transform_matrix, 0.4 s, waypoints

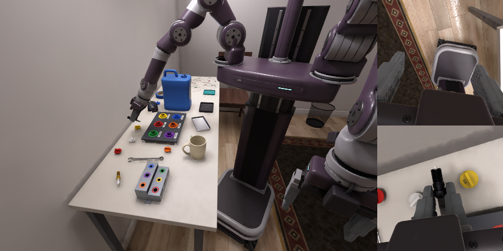R 331 -591 104, 27 -43 -86, -92 -36 -11, 17. L 510 221 249, 0 0 -100, 0 -100 0, 94. Base. Camera 795 121 589, -67 -49 -56, -58 82 -2
right matrix: 0.265 -0.924 0.275 0.331 -0.827 -0.364 -0.427 -0.591 0.495 -0.114 -0.861 0.104; gripper: 0.017
left matrix: 1.000 0.000 -0.002 0.510 0.000 -1.000 0.000 0.221 -0.002 0.000 -1.000 0.249; gripper: 0.094
base: 0.000 0.000 0.000

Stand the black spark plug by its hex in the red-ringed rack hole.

right matrix: -0.052 -0.869 0.492 0.436 -0.878 -0.195 -0.437 -0.509 0.476 -0.455 -0.753 0.119; gripper: 0.000
left matrix: 1.000 0.000 -0.001 0.510 0.000 -1.000 0.000 0.221 -0.001 0.000 -1.000 0.249
base: 0.000 0.000 0.001
